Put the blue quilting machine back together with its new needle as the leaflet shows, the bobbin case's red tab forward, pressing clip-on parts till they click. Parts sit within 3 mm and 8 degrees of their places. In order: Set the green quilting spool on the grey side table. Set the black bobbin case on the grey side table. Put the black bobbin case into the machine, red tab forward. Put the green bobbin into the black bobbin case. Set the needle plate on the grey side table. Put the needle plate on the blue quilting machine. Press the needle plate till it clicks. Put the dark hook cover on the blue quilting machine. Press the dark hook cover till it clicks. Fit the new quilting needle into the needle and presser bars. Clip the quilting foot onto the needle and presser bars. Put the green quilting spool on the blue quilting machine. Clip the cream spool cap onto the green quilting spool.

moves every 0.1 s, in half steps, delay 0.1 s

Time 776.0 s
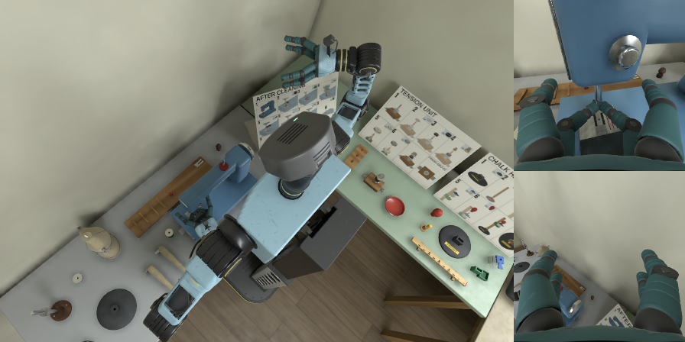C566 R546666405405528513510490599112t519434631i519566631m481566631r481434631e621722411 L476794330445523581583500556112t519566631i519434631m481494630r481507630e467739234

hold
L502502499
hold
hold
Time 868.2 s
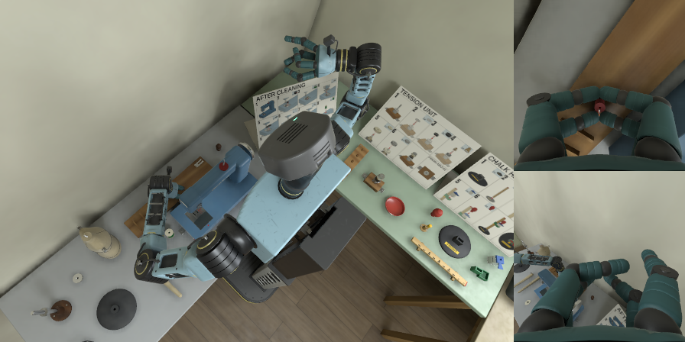C566 R546666405405528513510490599025t519524604i519566631m481514631r481486631e621722411 L448818353501598518600500492000t519507608i519494608m481493608r481507608e454744270

L500472496
L500472496
L501478497
hold
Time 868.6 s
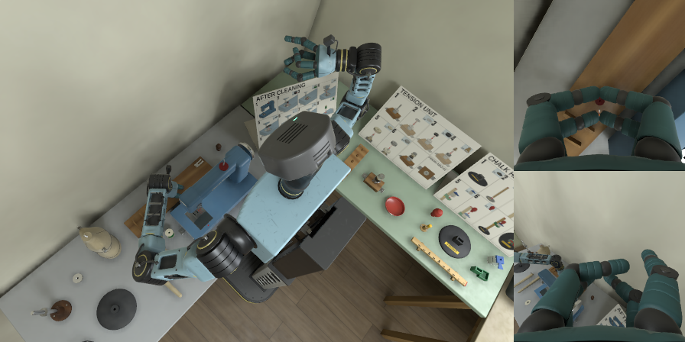C566 R546666405405528512510490599025t519524604i519566631m481514631r481486631e621722411 L448814353501598518600500492000t519507608i519494608m481493608r481507608e453743268

L501494497
hold
hold
hold
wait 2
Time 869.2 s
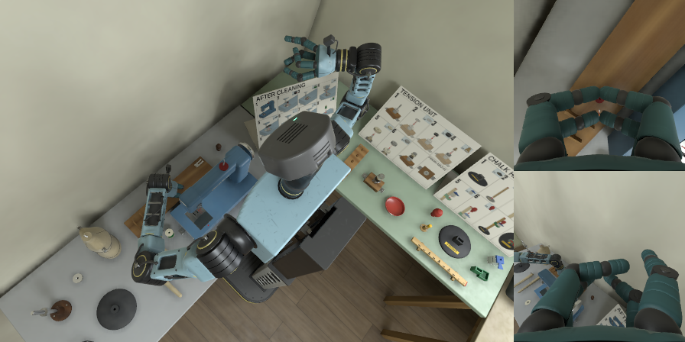C566 R546666405405528513510490599025t519524604i519566631m481514631r481486631e621722411 L448813353501598517600500492000t519507608i519494608m481493608r481507608e453743268

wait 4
L500486500510508498500
L503472501520516496500
L503464501530522494500e487478453
L505462502535524495500e489476451
L505468502534524493500
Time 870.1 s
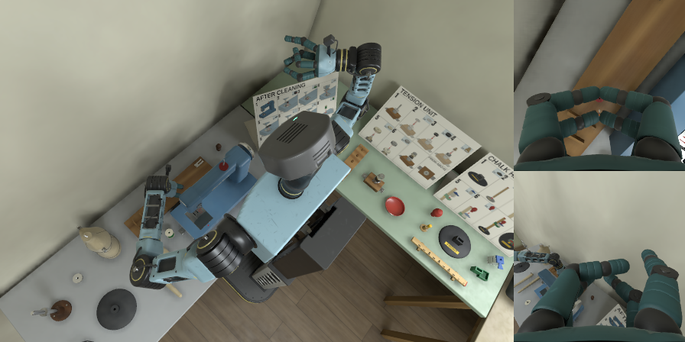C566 R546666405405528512510490599025t519524604i519566631m481514631r481486631e621722411 L448809353505596527599500484000t519507608i519494608m481493608r481507608e452740262

L505470502534524493500
L504474500533524491500
L504476500532526489500
L506480500532526489500
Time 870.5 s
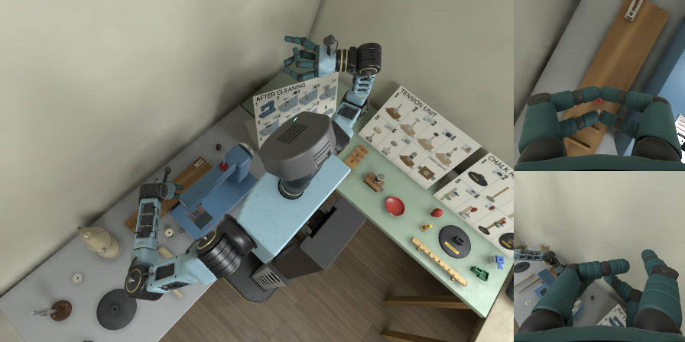C566 R546666405405528512510490599025t519524604i519566631m481514631r481486631e621722411 L449805354514589543596500471000t519507608i519494608m481493608r481507608e451737256

L504482500531526487500
L504486500533524486500
L502488499533524485500
L502492499533524485500
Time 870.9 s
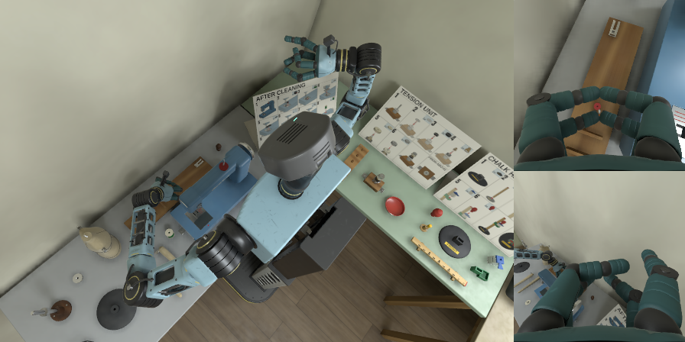C566 R546666405405528512510490599025t519524604i519566631m481514631r481486631e621722411 L450802355525581553591499459000t519507608i519494608m481493608r481507608e451736253

L504494498530524483500
L504498500529524482500
L504500498529524482500
L503504501529524482500
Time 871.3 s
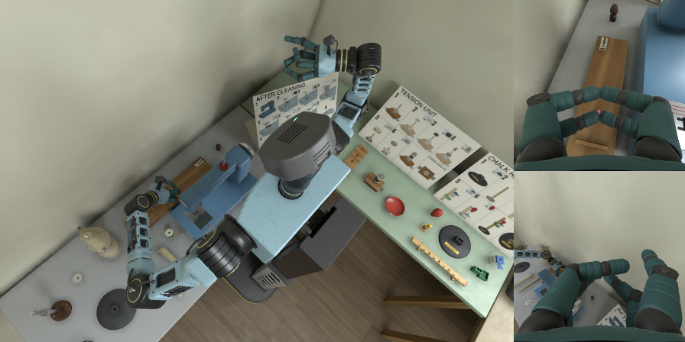C566 R546666405405528512510490599025t519524604i519566631m481514631r481486631e621722411 L451801355541567562584499446000t519507608i519494608m481493608r481507608e454739253

L502506499528522480500
L502508499528514480500
L502512499528508480500
L502518499528502480500
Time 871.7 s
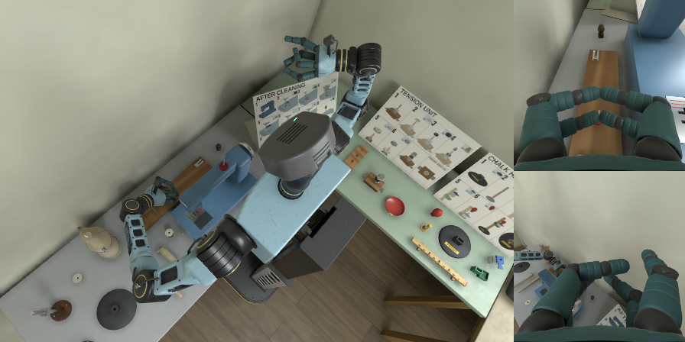C566 R546666405405528513510490599025t519524604i519566631m481514631r481486631e621722411 L452801355555551566577499437000t519507608i519494608m481493608r481507608e457744258

L500522500524500479500
L500522500517500484500
L502520499510500492500
L502518499
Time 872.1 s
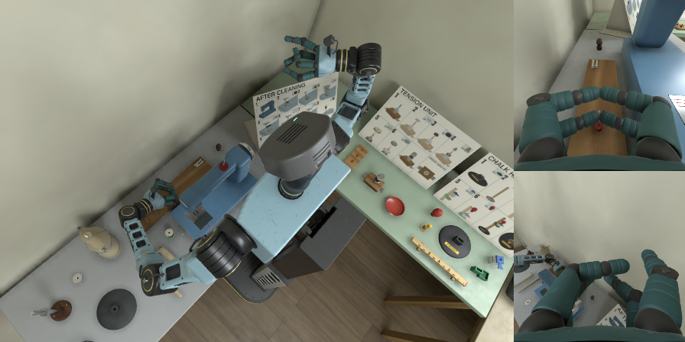C566 R546666405405528513510490599025t519524604i519566631m481514631r481486631e621722411 L451804356560536571577499436000t519507608i519494608m481493608r481507608e460749263

L502516499
hold
hold
hold
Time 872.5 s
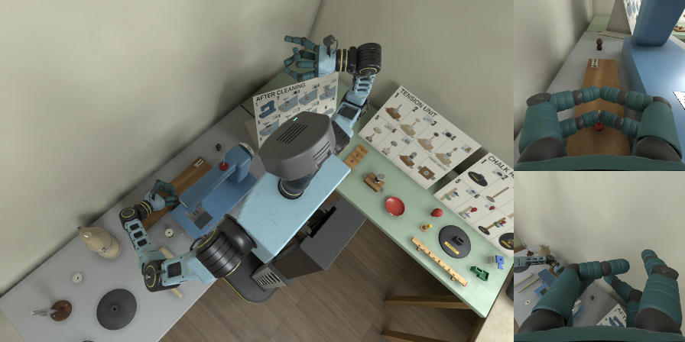C566 R546666405405528513510490599025t519524604i519566631m481514631r481486631e621722411 L452807356560535572577499436000t519507608i519494608m481493608r481507608e461749265

hold
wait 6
L501502497
L501506497
hold
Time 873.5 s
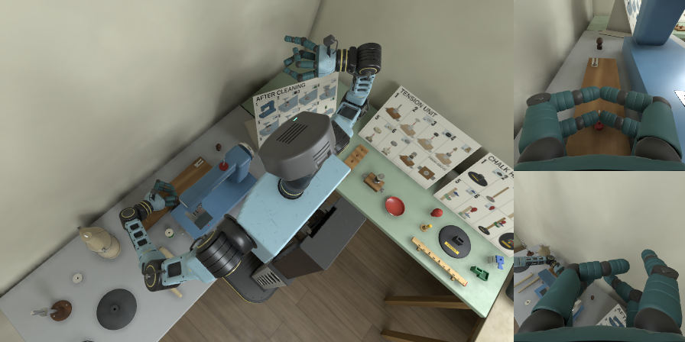C566 R546666405405528513510490599025t519524604i519566631m481514631r481486631e621722411 L452807356560535572577499436000t519507608i519494608m481493608r481507608e461749265

L502506499
L500506500
L499506498
L499506498
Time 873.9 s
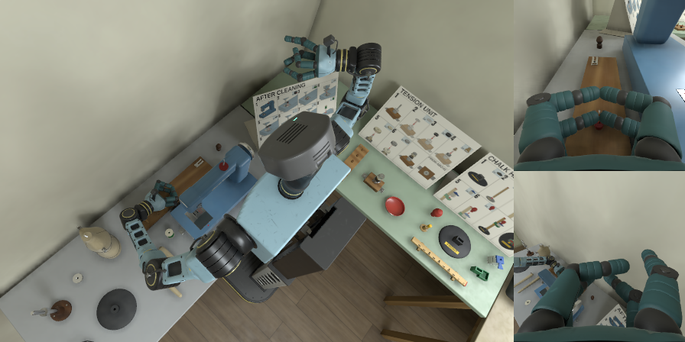C566 R546666405405528513510490599025t519524604i519566631m481514631r481486631e621722411 L452808356560535572577499436000t519507608i519494608m481493608r481507608e461750266

L501506497
L501508497
L501508497
hold
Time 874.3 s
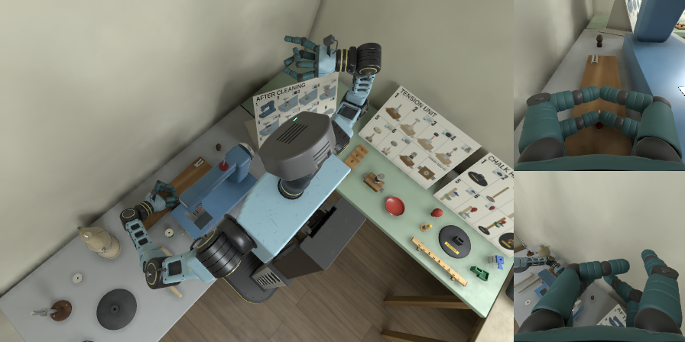C566 R546666405405528513510490599025t519524604i519566631m481514631r481486631e621722411 L451810356560535572577499436000t519507608i519494608m481493608r481507608e461750267

L502504499
hold
hold
hold
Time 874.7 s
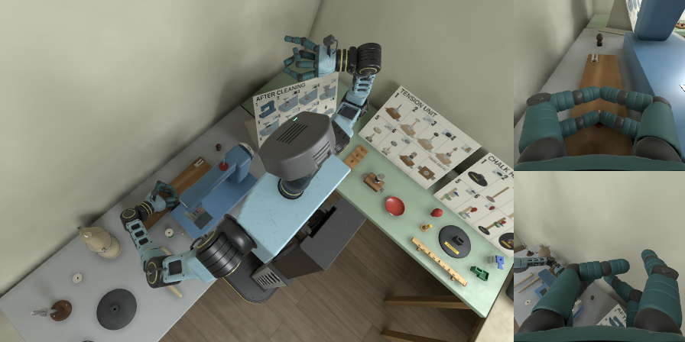C566 R546666405405528513510490599025t519524604i519566631m481514631r481486631e621722411 L452810356560535572577499436000t519507608i519494608m481493608r481507608e461750267

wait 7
Li500500499r500499500
Lt500503500i500497500m500498500r500502500
Lt500506501i500494501m500494501r500506501
Lt500507501i500493501m500493501r500507501
hold
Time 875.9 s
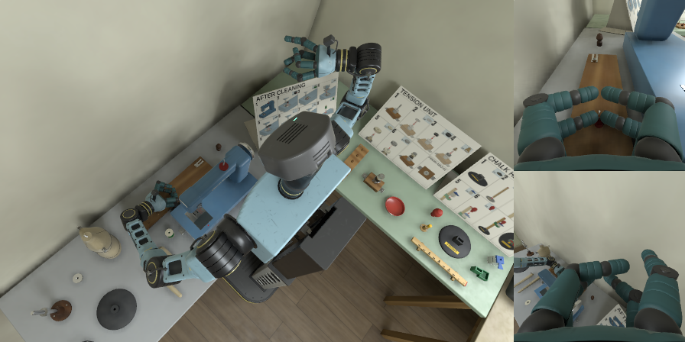C566 R546666405405528513510490599025t519524604i519566631m481514631r481486631e621722411 L452810356560535572577499436007t519512609i519489609m481488609r481512609e461750267

hold
Lm500499500r500501500
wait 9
L499490498
L499482498
L499468498
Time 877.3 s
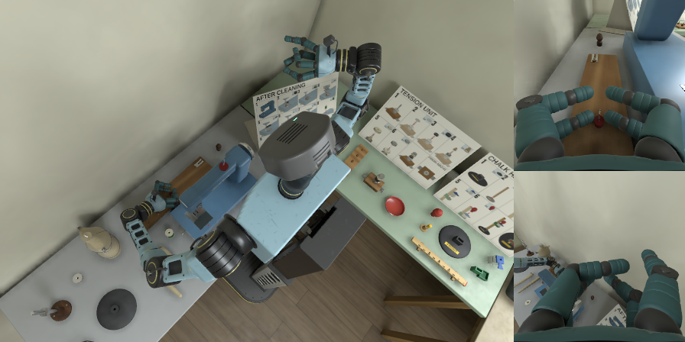C566 R546666405405528513510490599025t519524604i519566631m481514631r481486631e621722411 L452810356560535572577499436012t519514610i519486609m481486609r481514609e461750267

L501458497502498499500
L496452491504490498500e495486455
L493452483507482495500e502486441
L487452479509474494500
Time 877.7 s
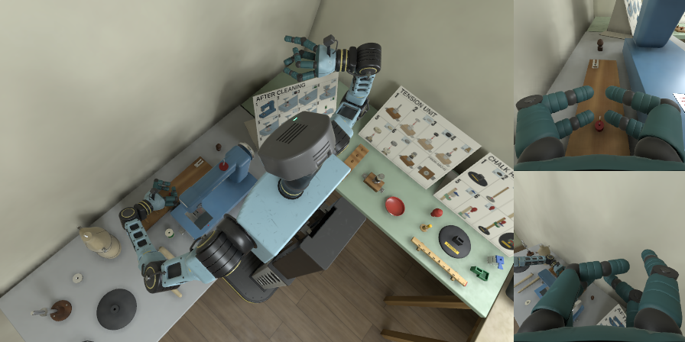C566 R546666405405528512510490599025t519524604i519566631m481514631r481486631e621722411 L451804355558535574579500438012t519514610i519486609m481486609r481514609e461748260

L486456477510472494500
L491466484509478494500
hold
L498492496
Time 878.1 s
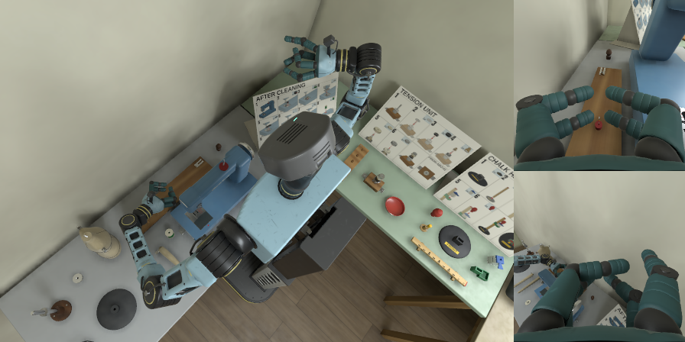C566 R546666405405528512510490599025t519524604i519566631m481514631r481486631e621722411 L449797353549531582586500448012t519514609i519486609m481486609r481514609e462747252

hold
hold
hold
Lt500502502i500498502m500498502r500502502
